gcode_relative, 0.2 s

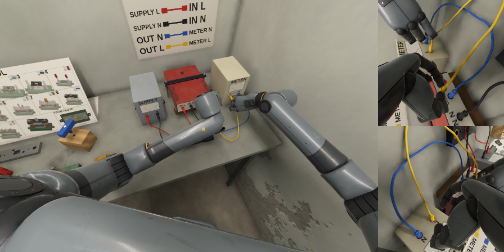R 682 -112 102, 86 11 -51, -32 88 -34, 18, tips 17 22 108, 26 70 109, 6 44 74, -13 40 66. L 619 47 104, 46 53 -71, -65 75 13, 0, tips 17 -34 108, 25 -56 109, 6 -46 63, -14 -43 56. Base. Head 12 55. Camera 121 15 634, 56 12 -82, 21 -98 0

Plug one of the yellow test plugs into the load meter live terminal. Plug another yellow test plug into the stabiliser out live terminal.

T1 G91 G1 X-13.3 Y-22.1 Z16.0 A0.0 B0.0 C0.0 S28.3
T1 M100 (thumb) -0.3 -1.8 0.6
T1 M100 (index) 0.1 2.5 0.6
T1 M100 (middle) 0.0 0.0 1.0
T2 G91 G1 X0.1 Y-0.5 Z0.4 A0.0 B0.0 C0.0 S0.0
